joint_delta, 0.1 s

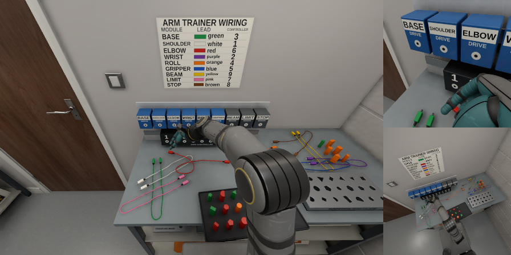R joints -19 17 -6 102 55 38 -10, 501 244 177, -24 66 -71, 97 11 -23, 14, tips 12 21 105, 13 58 105, 6 36 63. Torso joints 534. Base. Camera 25 157 667, 77 -1 -63, -1 -100 0

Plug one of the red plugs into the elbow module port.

R500500500500499500500501t500500500i500499500m500500500 B500504500
